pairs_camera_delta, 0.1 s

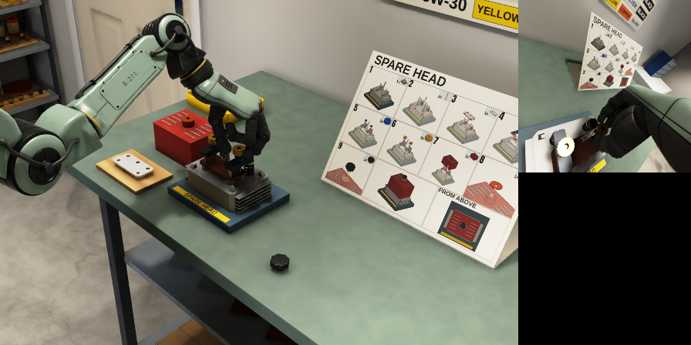R -41 -51 1295, 0 84 54, 99 6 -10, 25, tips 20 34 148, 31 78 150, 8 78 150, -13 48 80. Base. Camera 785, 0 -85 -53

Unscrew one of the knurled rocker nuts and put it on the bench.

position x=-1 y=+0 z=+0 rotation rx=-0.5 ry=+9.7 rz=+6.2 grip=-6 thumb thumb_x=+0 thumb_y=+3 thumb_z=+0 index index_x=+0 index_y=-3 index_z=+0 middle middle_x=+0 middle_y=-3 middle_z=+0 ring ring_x=+0 ring_y=+0 ring_z=+0 | base forward=+0 left=+0 turn_left=+0.0
